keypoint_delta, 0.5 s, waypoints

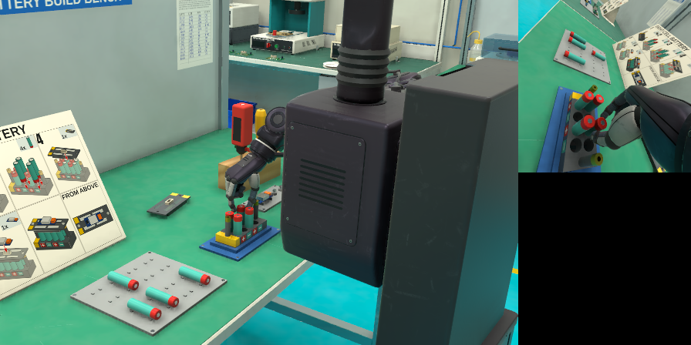R -22 532 1198, -2 100 -4, -89 -4 -46, 13, tips 13 21 105, 13 57 105, 6 36 60, -8 34 54, -18 33 48. Base. Camera 605, 1 35 94, 100 -3 0

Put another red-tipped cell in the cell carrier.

R499486500497500497505501501t500500500i500500500m500500502r500500501l500500502 B500500500
